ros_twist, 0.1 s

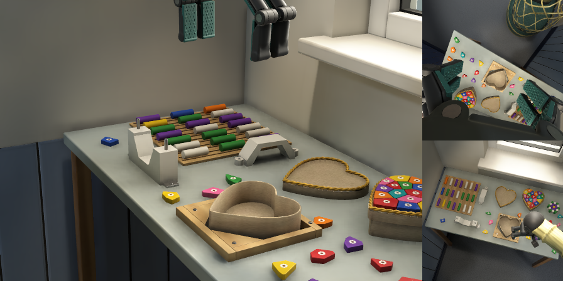R 592 -314 1103, 0 0 -100, 0 100 0, 112. Camera 21 -907 1295, 63 69 -35, 74 -67 1

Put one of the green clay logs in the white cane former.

twist: {linear: {x: -0.018, y: -0.043, z: 0.000}, angular: {x: 0.00, y: 0.00, z: -0.07}}
gripper: {position: 0.112}
